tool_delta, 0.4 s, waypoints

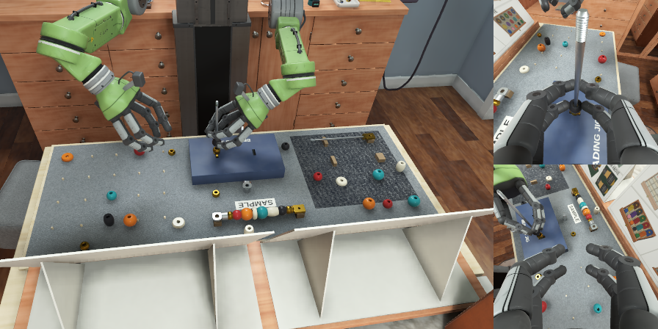R -163 573 641, 64 76 -12, -19 0 -98, 30, tips 18 -23 147, 18 23 147, -18 23 147, -18 -23 147. L -42 646 734, -78 57 -26, -33 -1 95, 0, tips 18 8 146, 18 -5 146, -18 -17 146, -18 17 146. Base. Camera 757, 4 71 70, 100 -6 0

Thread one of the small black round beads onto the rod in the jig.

R499500499500500500499t500499500i500500500m500500500r500500500 L490500508500500500500t500498499i500504498m500504499r500497499 B501499500
